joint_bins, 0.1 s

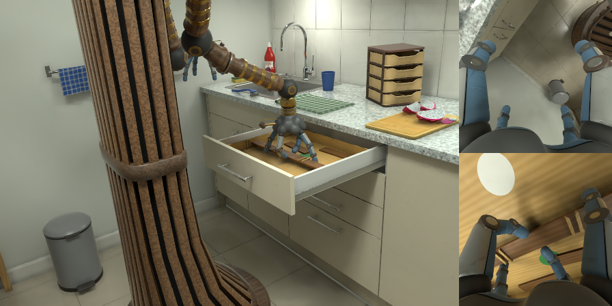R joints -83 45 115 75 -46 -61 -32, 505 0 795, 0 0 -100, 96 29 0, 43, tips 0 -31 162, 121 -1 175, -1 31 162, -117 1 176. L joints 45 17 0 98 0 -116 44, 479 642 1070, 0 0 -100, -1 -100 0, 195, tips 0 110 179, 110 0 179, 0 -110 179, -110 0 179. Torso joints 653. Base. Camera -485 -1205 1413, 47 81 -35, 85 -53 -8

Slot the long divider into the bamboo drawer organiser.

127 129 128 130 128 127 127 36 128 128 128 128 128 128 128 128 128 128 128 128 128 128 128 128 128 128 128 255 128 128 128 128 128 128 128 128 128 128 128 128 128 128 128 128
